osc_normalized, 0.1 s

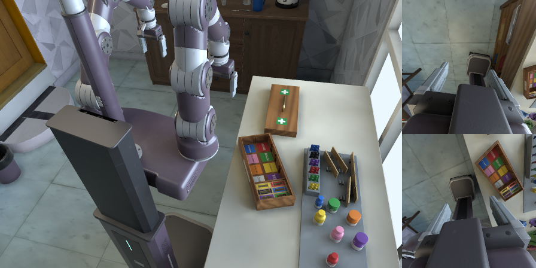R 314 -155 360, 0 0 -100, 0 -100 0, 94. L 493 244 338, 0 0 -100, 0 -100 0, 94. Base. Camera -492 -519 1045, 60 35 -72, 43 -90 -7

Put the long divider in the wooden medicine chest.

[-0.001, 0.002, 0.000, 0.000, 0.000, 0.000, -1.00, -0.001, 0.002, 0.000, 0.000, 0.000, 0.000, -1.00, 0.009, -0.055, 0.053]
